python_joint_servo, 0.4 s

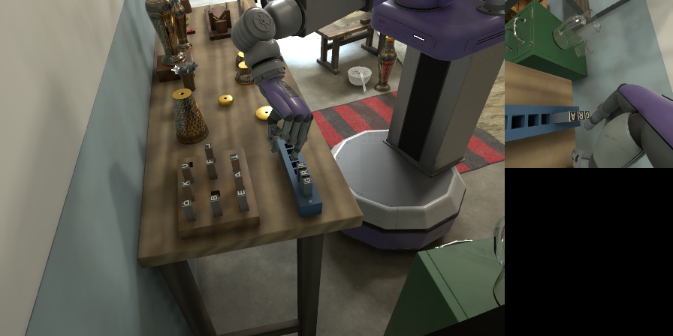R joints -16 91 191 42 -77 -113, 710 322 106, 39 19 -90, -44 90 0, 11, tips 15 26 122, 15 69 123, 7 35 84, -8 31 78, -18 32 70. Torso joints 578. Base. Camera 970 783 564, -27 -67 -69, -89 45 -9
arm.servo_j([-0.285, 1.596, 0.191, 0.731, -1.352, -1.969])
arm.gripper.move(0.011)
arm.move_thumb(0.015, 0.026, 0.122)
arm.move_index(0.015, 0.069, 0.123)
arm.move_middle(0.007, 0.035, 0.084)
arm.move_ring(-0.008, 0.031, 0.078)
arm.move_little(-0.018, 0.032, 0.070)
torso.move(0.578)
base.move(0.000, 0.000, 0.000)

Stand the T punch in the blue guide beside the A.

arm.servo_j([-0.335, 1.598, 0.146, 0.452, -0.964, -1.347])
arm.move_middle(0.006, 0.036, 0.086)
arm.move_ring(-0.008, 0.031, 0.077)
